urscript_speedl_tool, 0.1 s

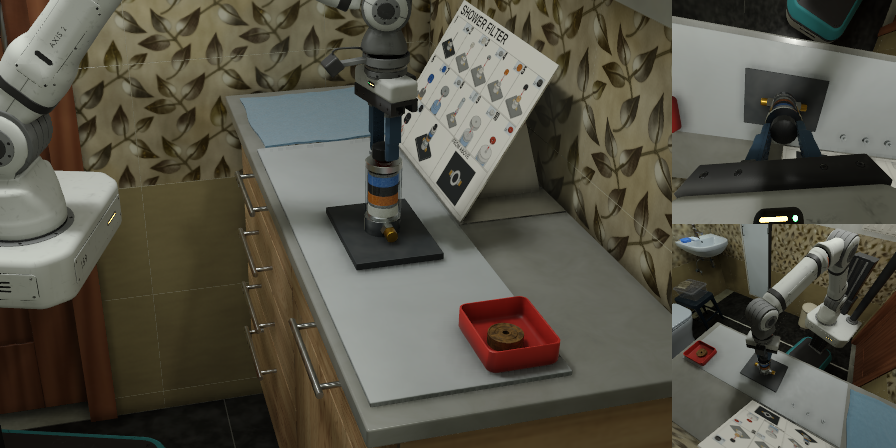R 72 580 1373, 0 100 0, -46 0 89, 35. Base. Camera 1604, 0 46 89, 100 0 0

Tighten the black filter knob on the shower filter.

speedl(in_tool([0.000, 0.000, 0.000, 0.00, 0.00, 0.34]), a=5)
rq_move(140)
set_base([0.000, 0.000, 0.00])
